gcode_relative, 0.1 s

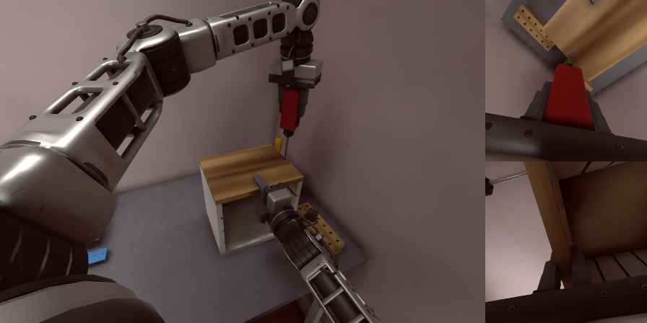R 462 288 993, 49 87 0, 0 0 -100, 15. L 595 282 1160, 16 0 -99, -8 100 -1, 42. Base. Head 39 35. Camera 107 55 1360, 64 51 -57, 63 -78 0

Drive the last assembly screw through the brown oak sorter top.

T1 G91 G1 X0.0 Y0.0 Z0.0 A0.0 B0.0 C0.0 S0.0
T2 G91 G1 X-1.0 Y-0.6 Z7.5 A0.0 B-0.1 C0.6 S31.7
